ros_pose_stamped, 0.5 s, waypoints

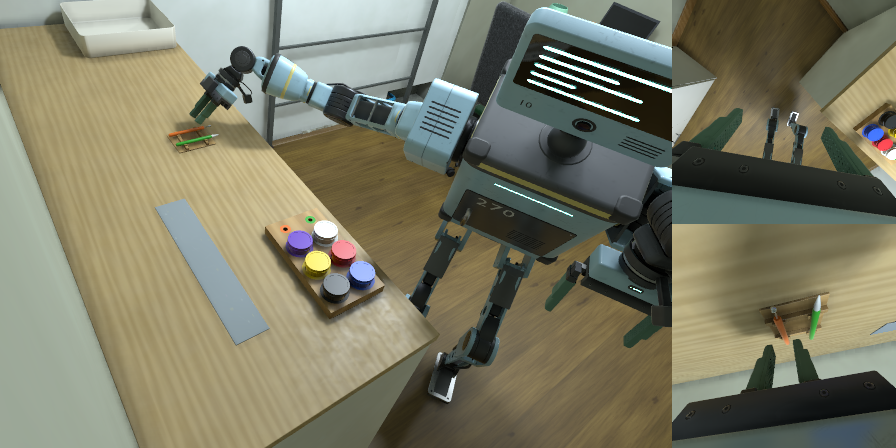R 154 -903 58, 63 -32 -70, 46 89 1, 26. L 486 112 282, 0 0 -100, 0 -100 0, 110. Base. Camera 1032 -151 791, -68 -21 -70, -44 89 16
right_pose: {position: {x: 0.1545, y: -0.9026, z: 0.0581}, orientation: {x: 0.218, y: 0.897, z: -0.087, w: 0.375}}
right_gripper: {position: 0.0261}
left_pose: {position: {x: 0.4862, y: 0.1122, z: 0.2818}, orientation: {x: 1.000, y: 0.001, z: 0.000, w: 0.001}}
left_gripper: {position: 0.1100}
base: {forward: 0.0000, left: 0.0000, turn_left: 0.000}

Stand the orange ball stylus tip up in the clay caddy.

right_pose: {position: {x: 0.1730, y: -0.9126, z: 0.0227}, orientation: {x: 0.217, y: 0.897, z: -0.087, w: 0.375}}
left_pose: {position: {x: 0.4865, y: 0.1120, z: 0.2817}, orientation: {x: 1.000, y: 0.001, z: 0.000, w: 0.001}}
base: {forward: 0.0000, left: -0.0001, turn_left: 0.000}
